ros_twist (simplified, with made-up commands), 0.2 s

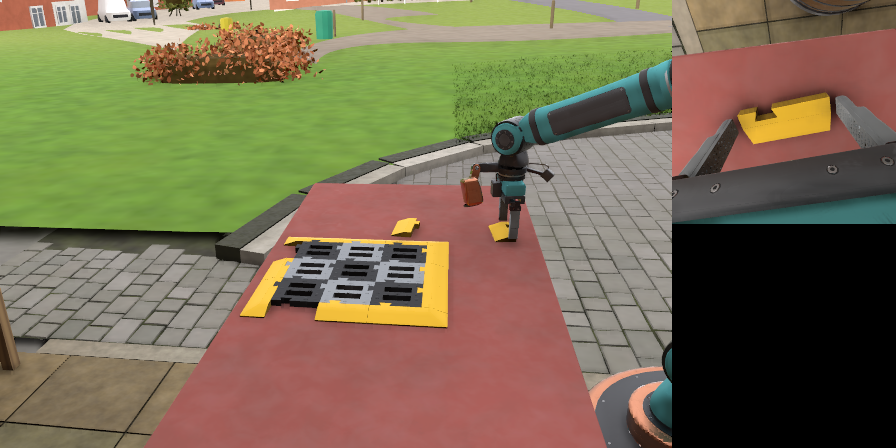R 481 -213 826, 0 0 -100, -23 97 0, 110. Base. Camera 468 1278 1407, 27 -89 -37, -96 -28 -4

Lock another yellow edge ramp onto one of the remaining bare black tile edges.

twist: {linear: {x: 0.000, y: 0.000, z: -0.003}, angular: {x: 0.01, y: 0.02, z: -0.01}}
gripper: {position: 0.110}
cmd_vel: {linear: {x: 0.000, y: 0.000}, angular: {z: 0.00}}
